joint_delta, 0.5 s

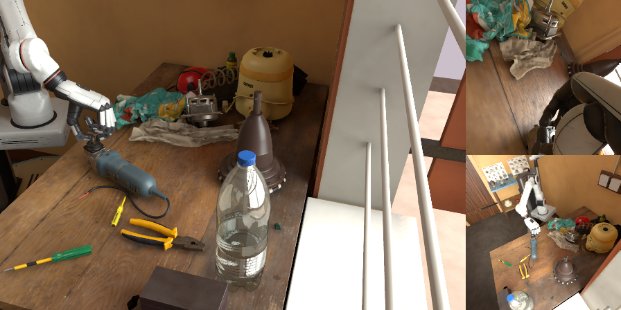R joints 68 7 101 23 62 -116, 376 -487 824, 2 -28 -96, 99 11 -1, 0, tips 25 53 154, 27 75 157, 9 62 105, -14 57 94, -31 56 85. Torso joints 239. Base. Camera 589 -1586 1511, 14 81 -56, 99 -15 3

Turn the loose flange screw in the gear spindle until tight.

R429432578362269993500t501506498i501497497m500500492r499500493l502501493 B500500500
